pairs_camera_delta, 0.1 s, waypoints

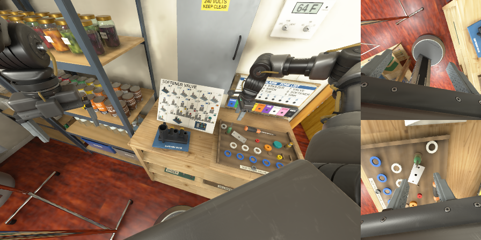R 338 -30 699, 0 67 74, 14 -73 66, 50. L -316 26 352, -7 76 65, 82 -33 47, 110. Head -20 48. Camera 1523, 0 -67 -74

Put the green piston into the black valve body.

R: position x=+0 y=+15 z=+16 rotation rx=+0.2 ry=-0.1 rz=+0.0 grip=-26 | L: position x=+0 y=+0 z=+0 | head pan=+0.4 tilt=+0.1
